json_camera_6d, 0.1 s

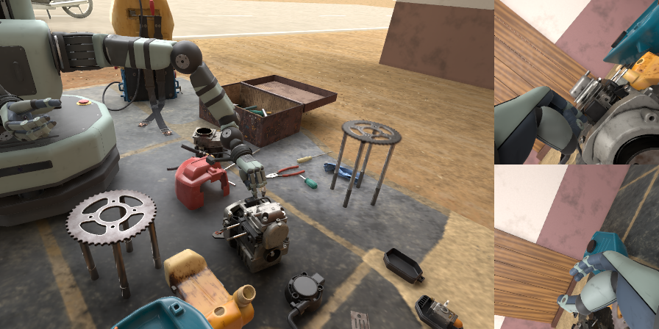R -360 -96 557, 97 -20 -11, 9 79 -61, 34, tips 13 16 105, 19 63 105, 6 62 105, -9 34 55. L 21 83 836, 22 97 -2, -42 11 90, 0, tips 18 -37 68, 14 -42 105, 5 -37 62, -8 -34 56. Camera 646, 6 -86 -51
{"right": {"position": [-0.360, -0.096, 0.557], "rotation": [-0.209, -0.581, -0.787, 0.088, 0.790, -0.607], "gripper": 0.034, "thumb": [0.013, 0.016, 0.105], "index": [0.019, 0.063, 0.105], "middle": [0.006, 0.062, 0.105], "ring": [-0.009, 0.034, 0.055]}, "left": {"position": [0.021, 0.083, 0.836], "rotation": [-0.881, 0.195, -0.431, -0.417, 0.113, 0.902], "gripper": 0.000, "thumb": [0.018, -0.037, 0.068], "index": [0.014, -0.042, 0.105], "middle": [0.005, -0.037, 0.062], "ring": [-0.008, -0.034, 0.056]}}

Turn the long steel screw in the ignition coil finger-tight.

{"right": {"position": [-0.359, -0.095, 0.557], "rotation": [-0.208, -0.581, -0.787, 0.087, 0.790, -0.607], "gripper": 0.033, "thumb": [0.012, 0.016, 0.105], "index": [0.019, 0.062, 0.105], "middle": [0.006, 0.062, 0.105], "ring": [-0.009, 0.034, 0.055]}, "left": {"position": [0.018, 0.086, 0.835], "rotation": [-0.882, 0.194, -0.430, -0.417, 0.107, 0.902], "gripper": 0.000, "thumb": [0.018, -0.038, 0.067], "index": [0.015, -0.041, 0.105], "middle": [0.005, -0.037, 0.062], "ring": [-0.008, -0.034, 0.056]}}
